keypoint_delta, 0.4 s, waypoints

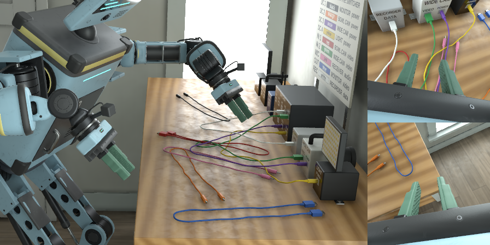R -113 525 1158, 70 71 -12, -18 0 -98, 30. L 216 539 1634, 61 70 -36, -50 -2 -87, 38. Base. Camera 679, 1 33 94, 100 -4 0

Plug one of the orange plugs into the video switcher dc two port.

R500501500 L455500394444500466476500440 B500500500
